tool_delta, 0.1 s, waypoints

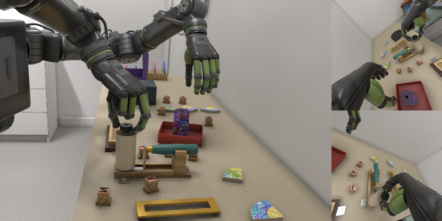R -69 239 644, 0 100 0, 92 0 -40, 35, tips 15 22 124, 23 71 126, 6 71 126, -10 40 63, -22 40 58. L 88 191 846, -1 100 0, -26 0 96, 64, tips 15 -7 124, 21 -86 126, 4 -86 125, -13 -87 121, -28 -89 109. Base. Camera 358, 2 30 95, 100 -6 0

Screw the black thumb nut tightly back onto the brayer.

R498499500501500424501t501500500i500500500m500501500r500500502l500500501 L500500500500500500499t500500500i500500500m500500500r500500500l499501500 B500500500
